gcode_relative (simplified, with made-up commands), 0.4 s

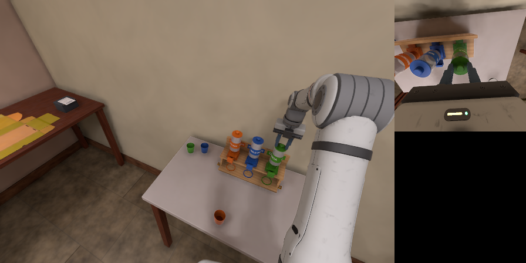R 642 -99 288, -1 0 -100, -27 -96 0, 33. Base. Camera 7 166 856, 75 14 -65, 19 -98 0

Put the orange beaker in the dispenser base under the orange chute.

G91 G1 X-12.5 Y15.1 Z24.3 A0.9 B3.1 C4.6 S70.8
